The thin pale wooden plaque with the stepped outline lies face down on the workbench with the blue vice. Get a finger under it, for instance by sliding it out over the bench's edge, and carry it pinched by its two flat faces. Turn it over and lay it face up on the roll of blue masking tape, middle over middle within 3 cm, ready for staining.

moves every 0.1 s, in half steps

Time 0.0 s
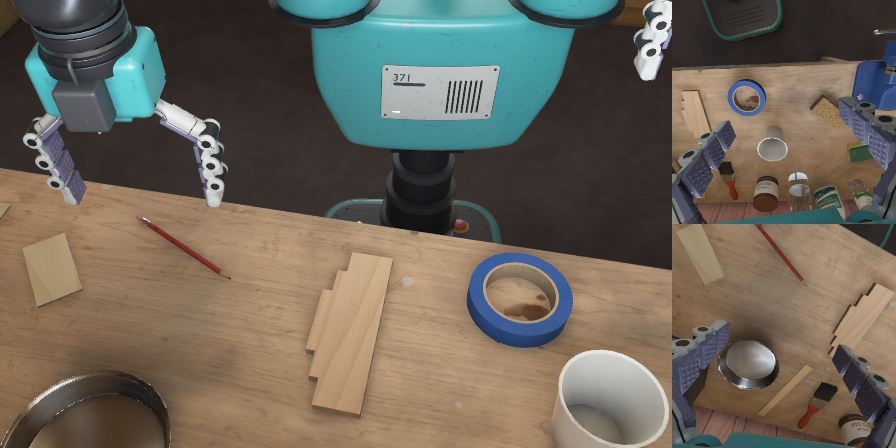C549 R455606345500600500600500495116e484501437 L580584356500600500600500495116e583495460

R501496502 L501498502
L501496502
hold
Re500508500 Le500510500
Re501514504 Le501516502
Re502520508 Le499522504
Re503524510 Le499526504
Re503528510 L501496504e500532506
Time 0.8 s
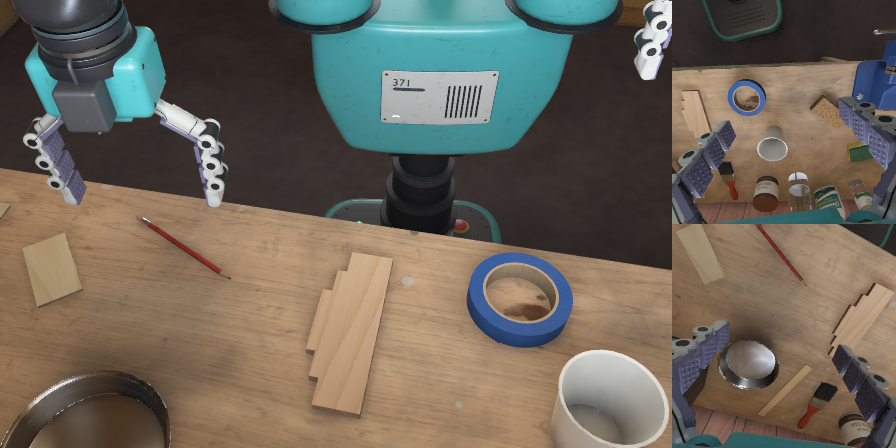C549 R455606345500600500600500495116e484503438 L580584356500600500600500495116e583498460

R501494502e504532511 Le500536506
Re504536513 Le500540506
Re505540515 L501496502e499544504
Re504544513 Le499548504
Re504548513 Le499552504
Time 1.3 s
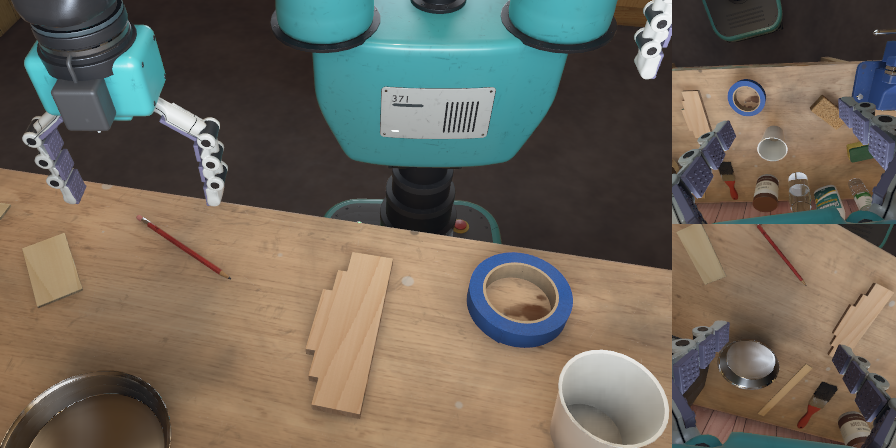C549 R455606345500600500600500495116e485510441 L580584356500600500600500495116e583506462

Re504550513 Le499554504
Re504550513 Le501556502
Re504552511 Le500556500
Re504552511 Le500556500
Re503552510 Le499556498
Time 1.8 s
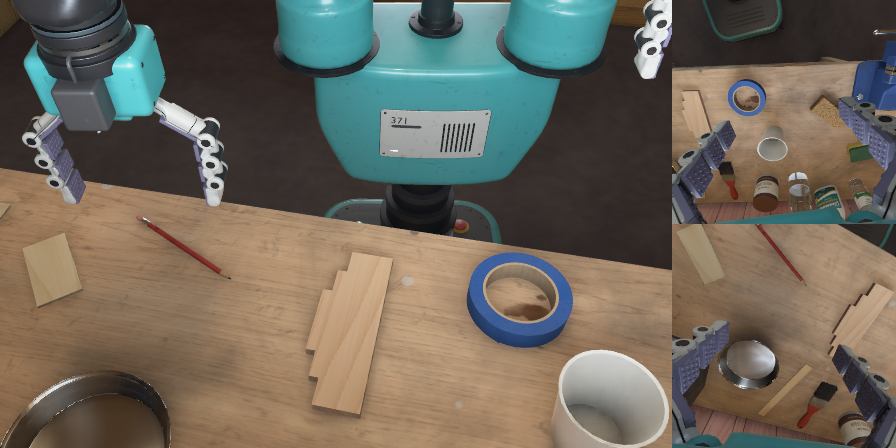C549 R455606345500600500600500495116e486521444 L580584356500600500600500495116e583517463

Re502552508 Le501556496
Re502554508 Le500556494
Re502554506 Le500556494
Re501554504 Le499556492
Re501554504 Le499556490
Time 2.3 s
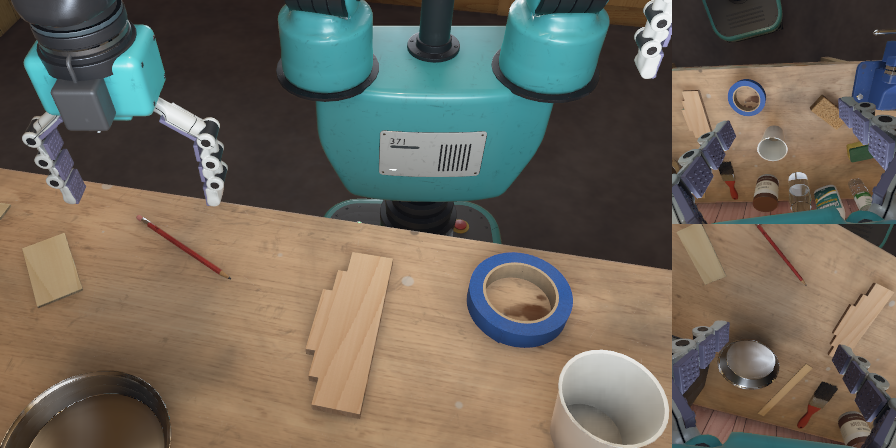C549 R455606345500600500600500495116e487531446 L580584356500600500600500495116e583528463

Re501554502 Le501556489
Re500556500 Le500556487
Re500556500 Le499556485
R501498502e499556498 Le499556485
Re499548496 Le499548485
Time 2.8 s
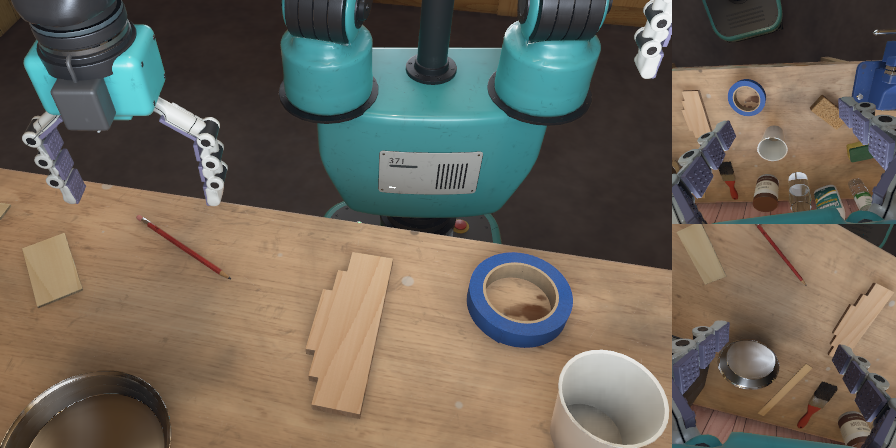C549 R455606345500600500600500495116e487542447 L580584356500600500600500495116e583540461

R501500502e499540496 L501500502e499540485
Re499532496 Le500532487
Re499526496 Le499526490
hold
Re499514496 Le500514494
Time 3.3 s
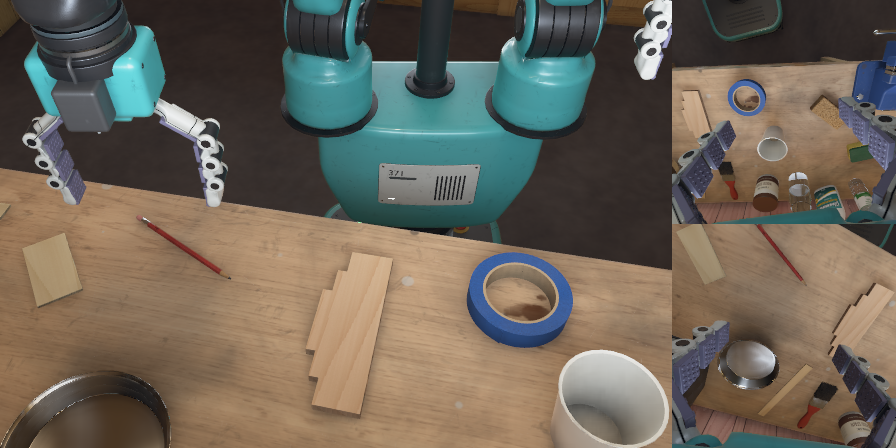C549 R455606345500600500600500495116e487549446 L580584356500600500600500495116e583546459

hold
hold
hold
hold
R523502501500502500470
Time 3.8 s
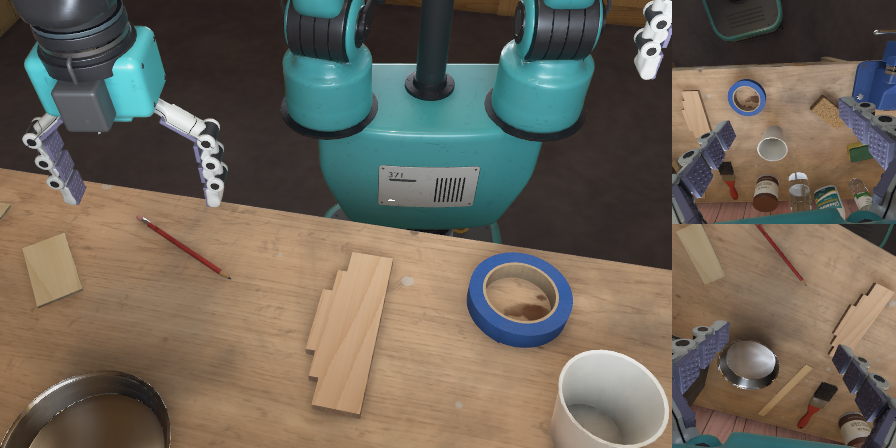C549 R455606345500600500600500495116e487550446 L580584356500600500600500495116e583547459

R547510497500506500460
R582520492500510500460
R606532489500514500460
R620544486500516500460
R622554488500516500460
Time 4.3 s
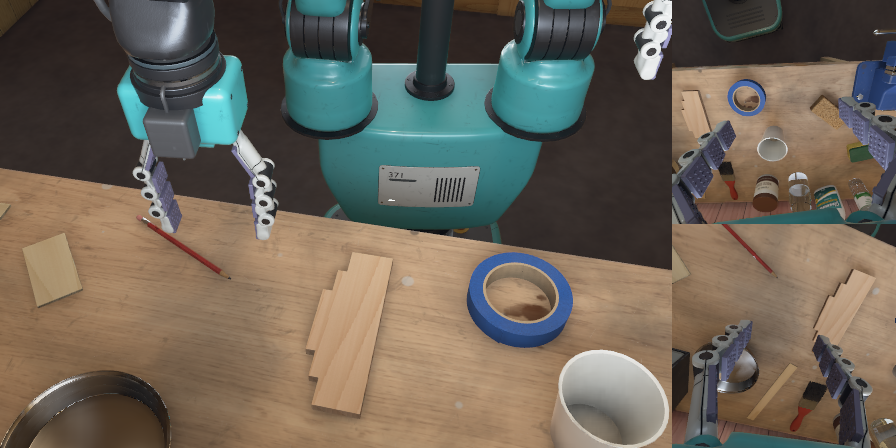C549 R473612342500600500599500487072e490549448 L580584356500600500600500495116e583547459

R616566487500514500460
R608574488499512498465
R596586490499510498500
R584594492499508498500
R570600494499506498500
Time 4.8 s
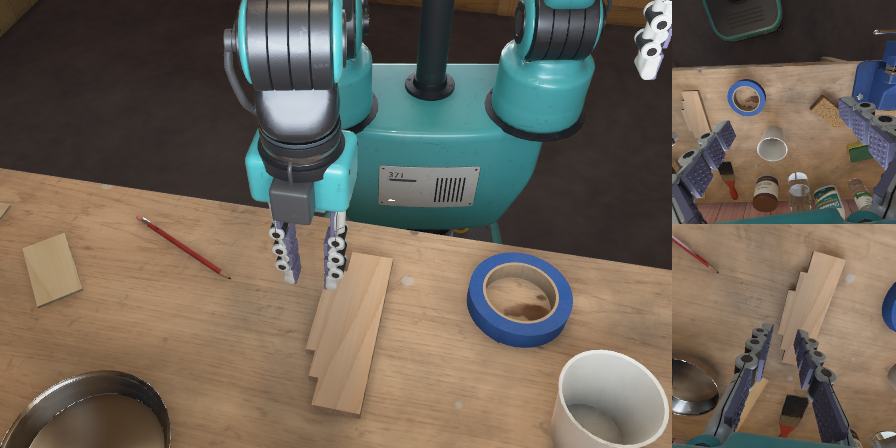C549 R493629340499600500598501479028e493550446 L580584356500600500600500495116e583547459

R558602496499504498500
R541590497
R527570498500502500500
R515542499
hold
